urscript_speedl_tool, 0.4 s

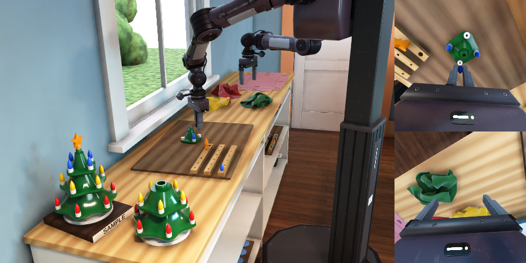R 252 462 1978, 0 100 0, -64 0 -77, 110. L -15 550 1541, 0 100 0, -47 0 89, 12. Base. Camera 626, -1 35 94, 100 4 0

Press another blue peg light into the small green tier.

speedl(in_tool([0.000, 0.000, 0.000, 0.00, 0.00, 0.00]), a=5) # right
rq_move(0) # right
speedl(in_tool([0.001, -0.002, 0.013, 0.00, 0.00, 0.00]), a=5) # left
rq_move(255) # left
set_base([0.000, 0.000, 0.000])
